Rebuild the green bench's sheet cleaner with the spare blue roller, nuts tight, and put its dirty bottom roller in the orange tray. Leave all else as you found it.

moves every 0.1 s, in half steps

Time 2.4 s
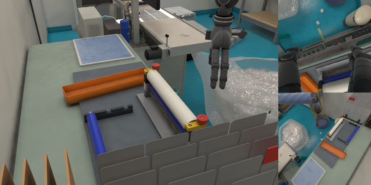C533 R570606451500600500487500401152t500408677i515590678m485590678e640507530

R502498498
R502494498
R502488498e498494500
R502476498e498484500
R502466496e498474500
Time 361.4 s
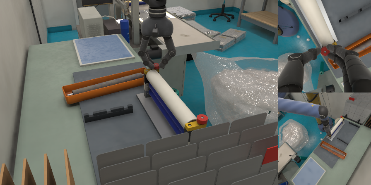C533 R516601459500600499403500524017t500478677i515515677m485520678e589488533

R502494504500532500500
R503496506502532500500i500499499m500488496
R505496507502524500500
R505496507500512500500
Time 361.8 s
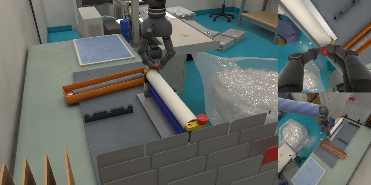C533 R516601459500600500410500543016t500478677i515514676m485521678e589488533

R505496507500504500500
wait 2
Rt500509497i500498500m500492498
R504500502t500503499i500499500m500497499
Rt500499500i500501500m500501500
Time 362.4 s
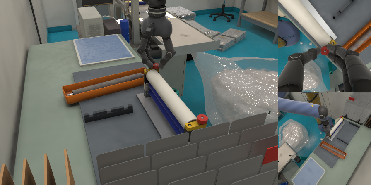C533 R516601459500600499411500545018t500478677i515516677m485520678e589488533

Rt500498500i500502500m500502500
R506500503t500497500i500504500m500504500
Rt500497500i500504500m500505500
Rt500488499i500515501m500512500
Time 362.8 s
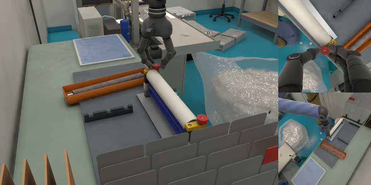C533 R516601460500600499411500545025t500474677i515520677m485524678e589488534

R504492498t500482500i500527501m500518500
R502472498t500482500m500519500
R502448498500494500500i500513500
R500428498500466500500m500506500
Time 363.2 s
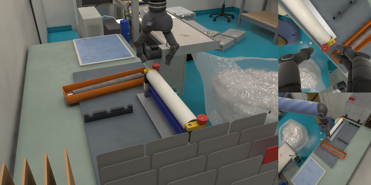C533 R516596460500600499410500543067t500455677i515544678m485543678e590487534

R496420500500440500500e502482504
R496440502500446500500e500484502
R496466502500462500500
R500484502502472500500
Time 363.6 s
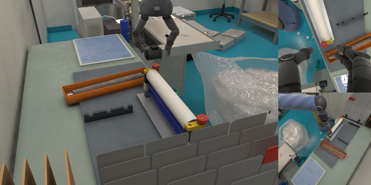C533 R515584460500600499400500506069t500453677i515545678m485545678e590484535

R500486502502474500500
R500484500500474500500
R500484500500476500500
R500484500500474500500
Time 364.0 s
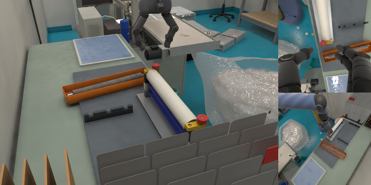C533 R514582460500600499401500487069t500453677i515545678m485545678e590483535

R500482500500474500500
R500482502502472500500
R500480502502468500500
R500480500502464500500
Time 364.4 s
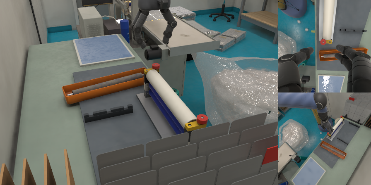C533 R513579461500600500406500467069t500453677i515545678m485545678e590480534

R500478500500462500500
R500480500500468500500
R500484502500474500500
R502490500502482500500e498478496
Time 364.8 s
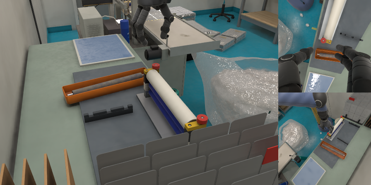C533 R513576461500600499415500448069t500453677i515545678m485545678e590477534

R502494500e498480498
hold
hold
R504496498
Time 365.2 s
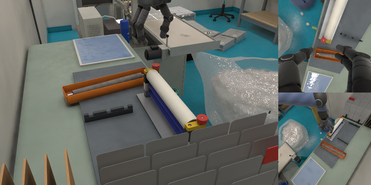C533 R513576461500600500416500445069t500453677i515545678m485545678e589474534

hold
hold
hold
hold
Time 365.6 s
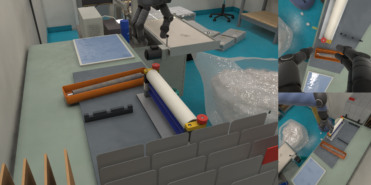C533 R513576461500600500416500445069t500453677i515545678m485545678e589474534

hold
hold
hold
hold
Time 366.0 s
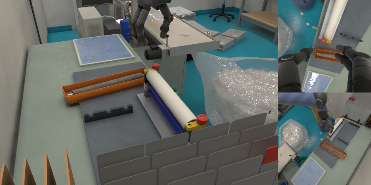C533 R513576461500600500416500445069t500453677i515545678m485545678e589474534

done
